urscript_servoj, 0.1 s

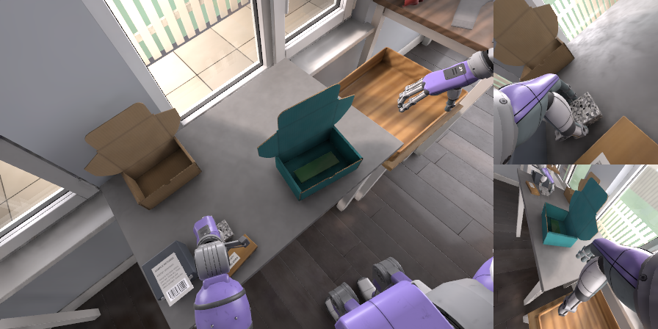R joints 54 76 -16 110 100 -70 -32, 451 -306 163, 0 0 -100, 56 83 0, 96, tips 15 -13 123, 21 105 124, 4 106 125, -13 107 121. L joints 19 51 10 114 41 -67 21, 455 391 21, 0 0 -100, -99 -10 0, 50, tips 16 -10 124, 21 -75 126, 4 -76 125, -13 -76 121. Torso joints 387. Base. Camera 229 276 795, 45 -8 -89, -44 -89 -14
servoj([0.9385, 1.3180, -0.2876, 1.9279, 1.7392, -1.2279, -0.5665]) # right
rq_move(0) # right
set_thumb([0.015, -0.013, 0.123]) # right
set_index([0.021, 0.105, 0.124]) # right
set_middle([0.004, 0.106, 0.125]) # right
set_ring([-0.013, 0.107, 0.121]) # right
servoj([0.3273, 0.8940, 0.1674, 1.9978, 0.7146, -1.1616, 0.3623]) # left
rq_move(121) # left
set_thumb([0.016, -0.010, 0.124]) # left
set_index([0.021, -0.075, 0.126]) # left
set_middle([0.004, -0.076, 0.125]) # left
set_ring([-0.013, -0.076, 0.121]) # left
set_torso([0.387])
set_base([0.000, 0.000, 0.0000])

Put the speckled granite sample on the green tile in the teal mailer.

servoj([0.9376, 1.3185, -0.2874, 1.9277, 1.7397, -1.2271, -0.5673]) # right
set_thumb([0.015, -0.012, 0.123]) # right
set_index([0.021, 0.106, 0.124]) # right
servoj([0.3496, 0.9381, 0.2042, 2.0433, 0.7642, -1.2302, 0.3862]) # left
rq_move(159) # left
set_thumb([0.016, -0.035, 0.120]) # left
set_index([0.020, -0.060, 0.123]) # left
set_middle([0.004, -0.067, 0.123]) # left
set_ring([-0.012, -0.074, 0.122]) # left
set_base([0.000, 0.000, -0.0001])
